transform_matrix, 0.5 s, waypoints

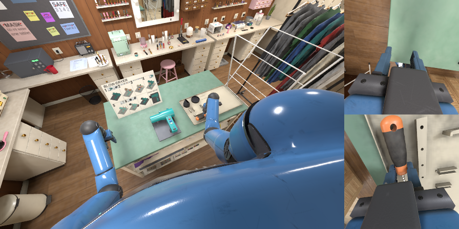R 469 -525 29, 0 1 -100, 100 0 0, 27. L 501 221 143, 5 0 -100, 0 -100 0, 46. Base. Camera 95 -31 860, 50 -23 -83, -42 -91 0
right matrix: -0.003 1.000 -0.001 0.469 1.000 0.003 0.007 -0.525 0.007 -0.001 -1.000 0.029; gripper: 0.027
left matrix: 0.999 0.003 0.047 0.501 0.003 -1.000 -0.001 0.221 0.047 0.001 -0.999 0.143; gripper: 0.046
base: 0.000 0.000 0.000

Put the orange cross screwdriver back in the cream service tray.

right matrix: -0.003 1.000 0.001 0.470 1.000 0.003 0.002 -0.526 0.002 0.001 -1.000 0.019; gripper: 0.000
left matrix: 0.999 0.003 0.046 0.501 0.004 -1.000 -0.002 0.220 0.046 0.003 -0.999 0.142
